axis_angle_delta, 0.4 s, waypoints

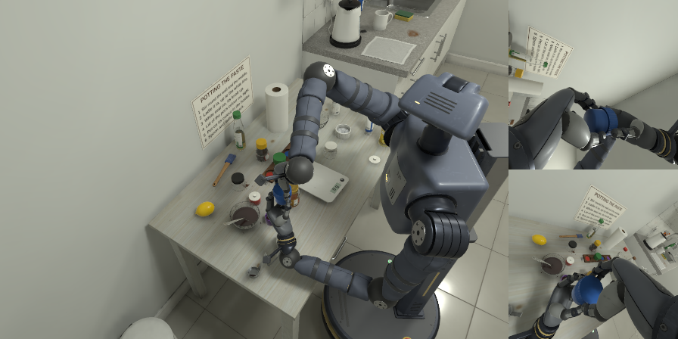R 454 3 1083, 1 0 -100, 29 -96 0, 49, tips 13 14 124, 24 79 125, 6 78 125, -10 43 56, -22 41 51. L 457 4 1045, -29 -25 93, -67 75 -1, 42, tips 17 -17 124, 24 -75 126, 6 -74 126, -10 -43 56, -22 -42 50. Base. Camera 441 720 1957, 9 -67 -73, -100 -6 -7

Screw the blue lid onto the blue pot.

right position: 0.1 0.0 -0.2; rotation: 0.01 0.02 -1.00 33.9; gripper: 3.5; thumb: 0.5 3.6 -0.9; index: -0.2 -1.8 -0.3; middle: 0.0 -1.9 -0.5; ring: 0.0 0.0 0.0; little: 0.1 -0.1 0.1
left position: 0.1 -0.1 -0.2; rotation: 0.92 0.21 0.34 0.2; gripper: 2.8; thumb: 0.0 -3.5 -1.0; index: -0.2 1.9 -0.5; middle: -0.1 1.7 -0.6; ring: 0.0 0.0 0.0; little: 0.0 0.0 0.0
base: 0.0 0.0 0.0
